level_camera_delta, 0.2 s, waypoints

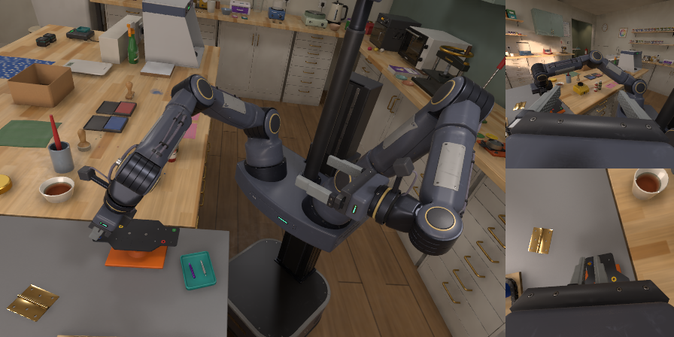R -284 613 523, -49 87 4, 9 0 100, 15. L 185 361 513, -74 7 67, 67 3 74, 110. Camera 702, 8 59 81, 99 -14 0

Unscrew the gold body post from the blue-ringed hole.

R501501499500536500500 L500500500
